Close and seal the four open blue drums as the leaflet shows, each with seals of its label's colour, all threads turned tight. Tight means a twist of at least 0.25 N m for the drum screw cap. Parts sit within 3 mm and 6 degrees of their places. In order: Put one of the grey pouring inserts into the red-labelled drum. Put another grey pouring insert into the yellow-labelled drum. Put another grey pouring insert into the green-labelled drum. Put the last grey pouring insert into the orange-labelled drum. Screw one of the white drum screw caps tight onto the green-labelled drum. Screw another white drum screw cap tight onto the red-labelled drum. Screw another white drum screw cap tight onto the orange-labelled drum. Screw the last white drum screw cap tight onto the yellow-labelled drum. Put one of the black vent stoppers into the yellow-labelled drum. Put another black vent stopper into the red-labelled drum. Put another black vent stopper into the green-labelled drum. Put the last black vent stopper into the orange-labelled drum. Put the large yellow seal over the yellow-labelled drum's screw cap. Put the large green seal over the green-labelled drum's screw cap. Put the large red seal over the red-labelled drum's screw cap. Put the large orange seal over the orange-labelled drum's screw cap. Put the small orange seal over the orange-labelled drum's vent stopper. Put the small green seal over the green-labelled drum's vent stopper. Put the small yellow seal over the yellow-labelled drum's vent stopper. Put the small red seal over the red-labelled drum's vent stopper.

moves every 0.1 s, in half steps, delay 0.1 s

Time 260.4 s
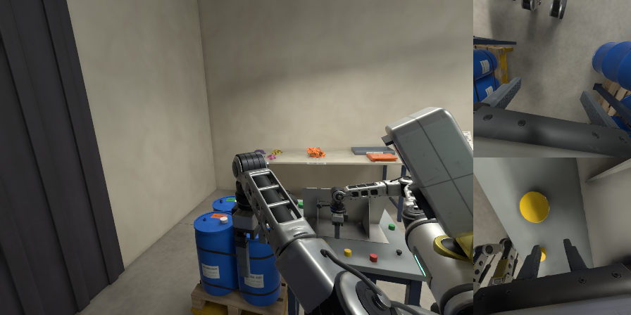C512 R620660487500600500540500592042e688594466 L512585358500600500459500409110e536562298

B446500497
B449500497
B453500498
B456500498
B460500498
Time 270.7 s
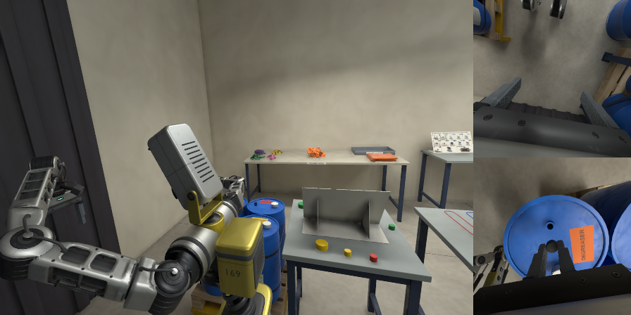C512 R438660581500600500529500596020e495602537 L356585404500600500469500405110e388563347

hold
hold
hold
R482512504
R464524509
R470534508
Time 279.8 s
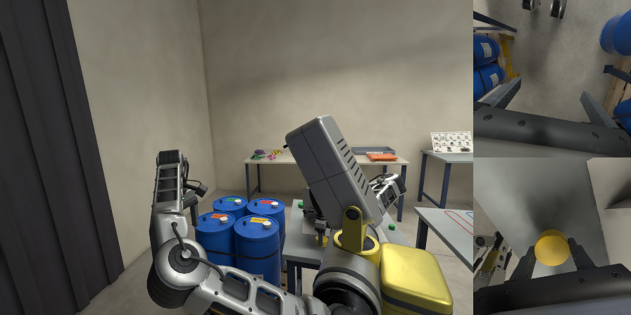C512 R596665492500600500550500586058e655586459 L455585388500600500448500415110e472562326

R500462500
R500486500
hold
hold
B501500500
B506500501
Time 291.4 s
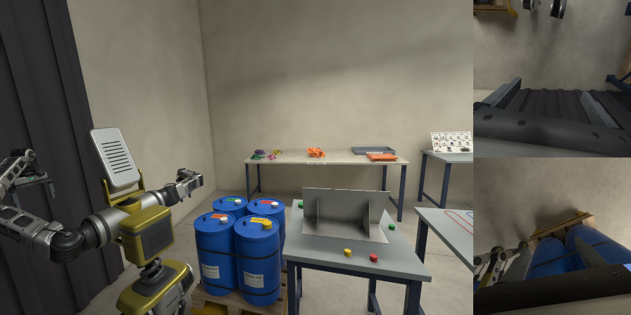C512 R390660639500600500551500586080e428604577 L266585478500600500448500415110e283562417

B561497450
B563497448
B565497447
R502500499 B567497445
B569496443
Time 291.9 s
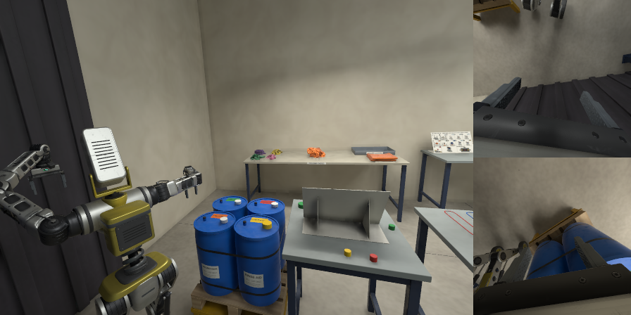C512 R400660657500600500568500574080e424603590 L245585526500600500431500428110e245562467

B571496442
R501502502 B573496441
B574496440
B574496439
B575496439
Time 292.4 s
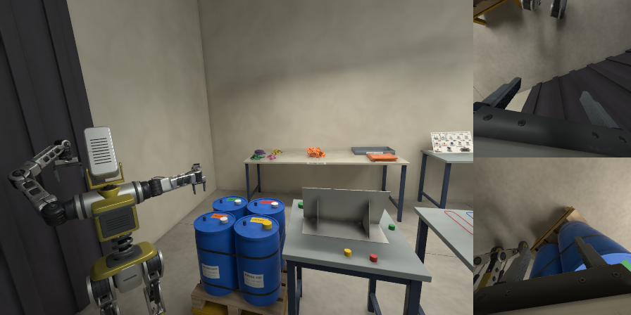C512 R414660673500600500582500557080e422603603 L233585580500600500417500445110e221562522

B576496438
B576496438
B576495437
B577495437
L503500501 B577496437
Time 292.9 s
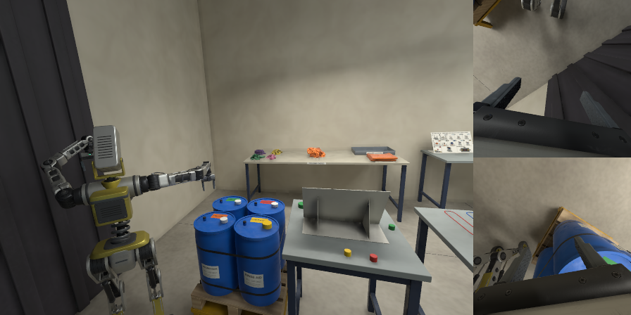C512 R431660685500600500592500539080e424603613 L234585632500600500407500464110e211562572

B576496438
B575496439
B574496439
B574496440
B573496441
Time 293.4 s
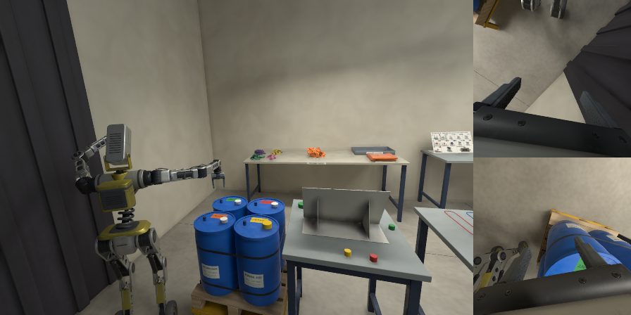C512 R454660694500600500599500514080e429603628 L250585693500600500401500488110e213562647

B571496442
B569496443
B567497445
R500500500 B566497446
B564497448
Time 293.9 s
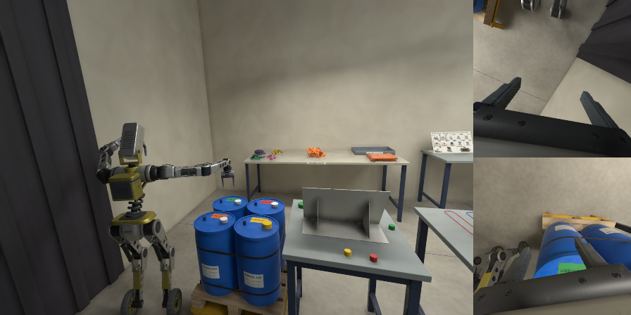C512 R474660698500600500600500492080e436603638 L275585740500600500400500510110e229562703

B561497450
B558497452
B556498454
R500500500 B553498456
B551498459
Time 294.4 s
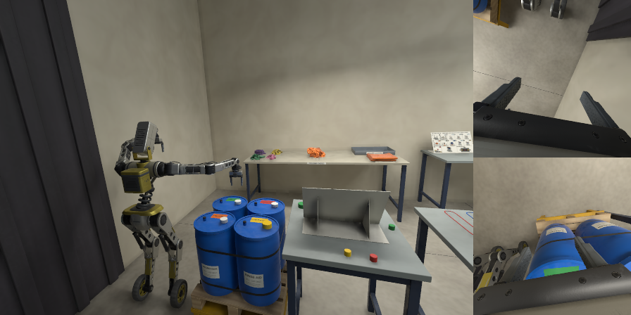C512 R492660697500600500597500474080e443603646 L304585775500600500404500528110e251562746

R500500500 B548498462
B544499464
L498500501 B540499466
B537499469
B534499473
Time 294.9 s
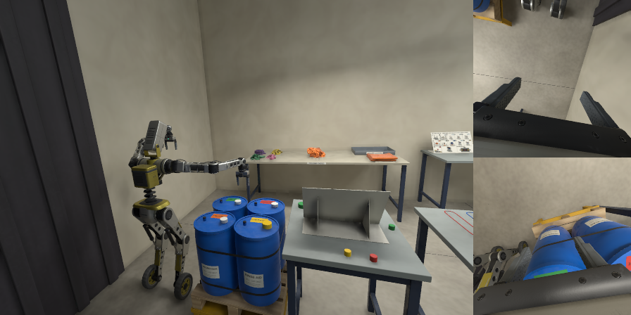C512 R505660695500600500592500461080e449603650 L329585798500600500409500541110e272562775

B531499476
B527500478
R500500500 B523500481
B519500484
R499500503 L497500499 B515500488
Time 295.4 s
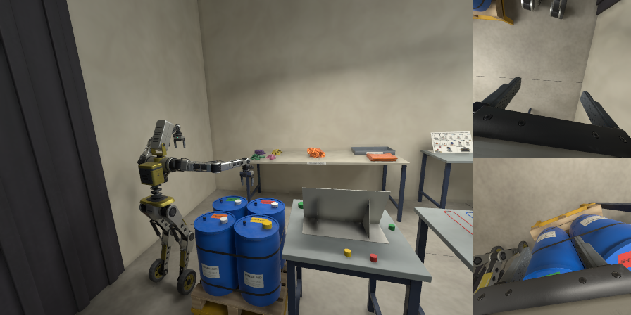C512 R513660693500600500589500454080e453604653 L346585810500600500412500548110e286562790

B511500491
B507500494
L499498498
hold
hold
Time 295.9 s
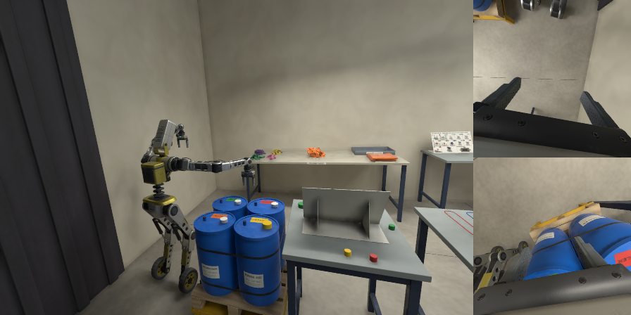C512 R515661692500600500587500452080e454604653 L351585813500600500414500550110e289562794

hold
hold
hold
B504500497
B509500494
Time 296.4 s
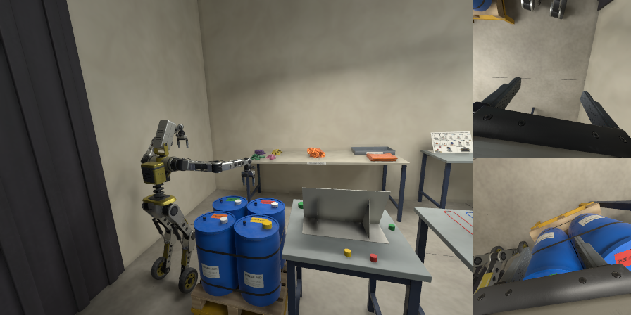C512 R515660692500600500587500451080e454604653 L351584813500600500414500551110e290562795

B514500490
B518500486
B523500482
B529499478
B534499475
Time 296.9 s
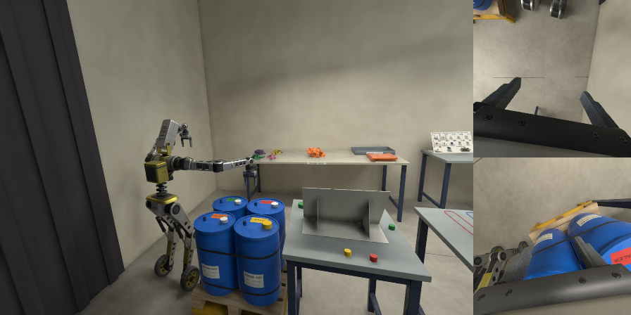C512 R520660690500600500584500446080e458604655 L364584820500600500417500555110e302562806

R502502499 B538499472
B541499469
L502500499 B545498465
B550498462
B554498460
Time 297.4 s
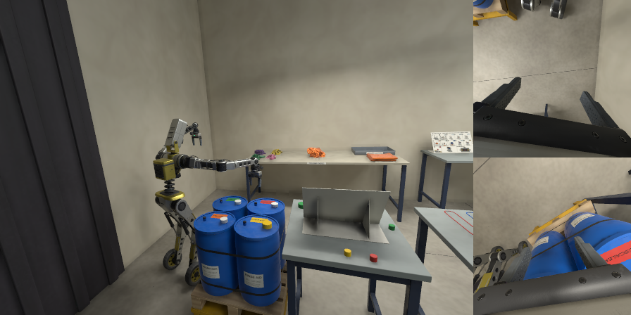C512 R532660686500600500577500436080e465604659 L393584834500600500424500565110e329562827

B557498457
B560498454
R499500498 B563497452
B566497451
B568497449
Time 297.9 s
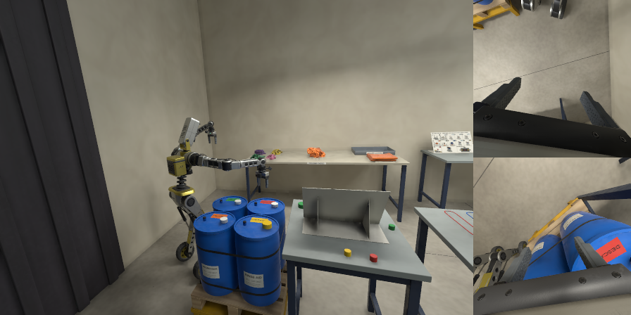C512 R545660679500600500567500425080e474603662 L431585847500600500435500576110e362562847

B570497447
B572496446
L502500499 B573496445
R502502499 B574496444
B575496443
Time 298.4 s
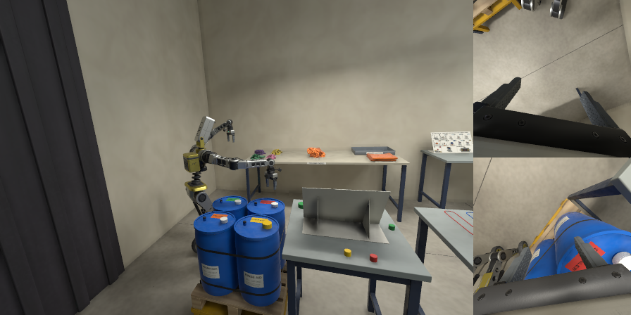C512 R563660665500600500548500412080e491603664 L489585854500600500454500589110e427562871

B575496443
B575496443
B575496443
B575496443
B574496444
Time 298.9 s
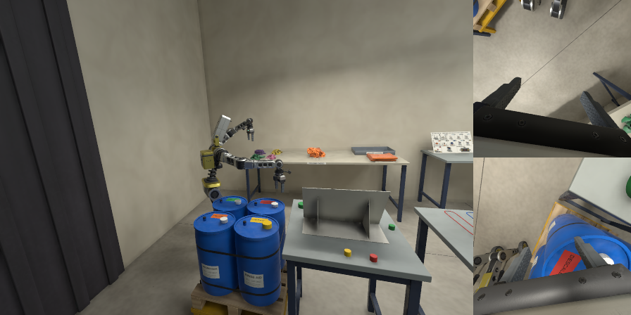C512 R576660648500600500528500404080e506603663 L544585849500600500474500596110e487562879

B572497445
B570497447
B569497448
B567497450
B564497452
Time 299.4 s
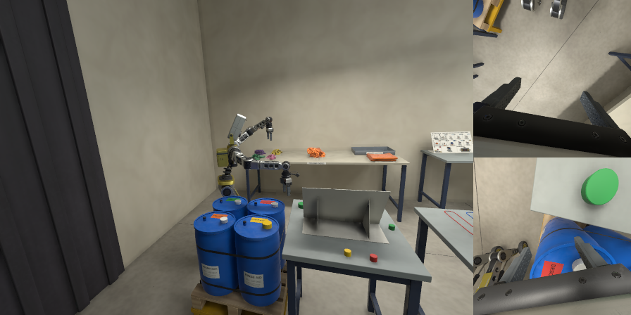C512 R585660630500600500509500400080e519603659 L594585834500600500493500600110e544562874

B561497454
B558497456
B554498459
B551499461
B547499464
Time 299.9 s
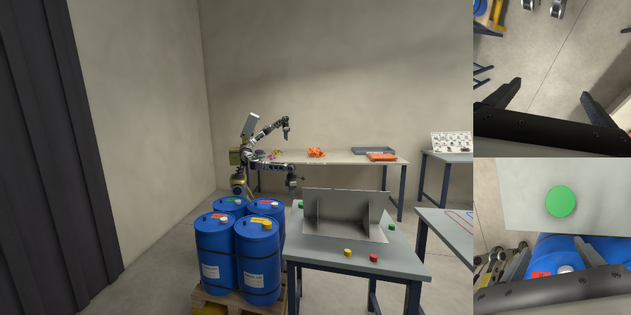C512 R590660615500600500493500400080e529604654 L631585814500600500510500600110e588562862

B543499467
R500500500 B539499471
B534499474
L499500503 B530499478
R500500500 B525499481
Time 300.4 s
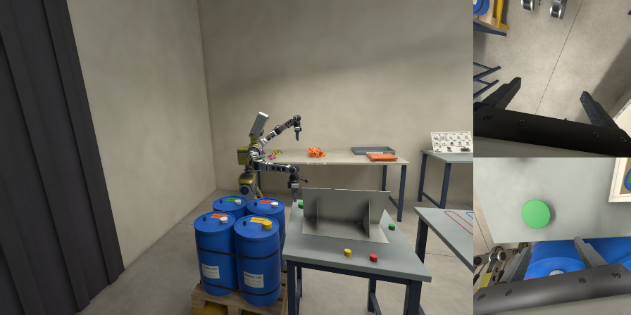C512 R591660605500600500483500401080e534604650 L652585799500600500519500598110e612562852

B520500485
R503500501 B515500489
R501498502 B510500492
B505500496
hold
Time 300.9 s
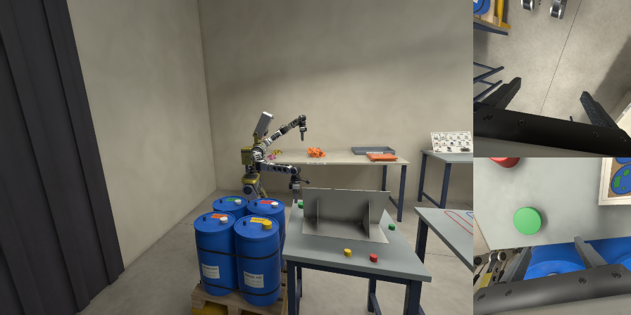C512 R592660600500600500478500402080e538604648 L661585792500600500524500597110e625562845

hold
hold
L500500500
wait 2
R526500516
R551500530
